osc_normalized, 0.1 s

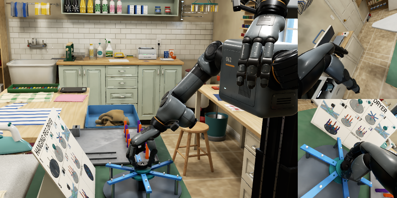R 475 -21 100, -1 4 -100, 98 -22 -2, 30, tips 16 23 123, 26 70 125, 6 69 124, -13 42 57. L 361 398 481, -1 0 -100, -73 -69 0, 96, tips 17 13 122, 29 -106 123, 6 -107 125, -18 -107 121. Base. Camera 808 1005 605, -31 -92 -24, -95 32 2

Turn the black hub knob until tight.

[0.002, -0.002, -0.006, -0.006, 0.003, 0.000, 0.67, -0.003, -0.019, 0.006, 0.003, 0.008, 0.003, 0.000, 0.008, 0.005, 0.000, 0.000, 0.000, 0.000, 0.000, 0.000, 0.000, 0.000, 0.000, -1.00, 0.000, 0.000, 0.000, 0.000, 0.000, 0.000, 0.000, 0.000, 0.000, 0.000, 0.000, 0.000, 0.000, 0.000, 0.000]
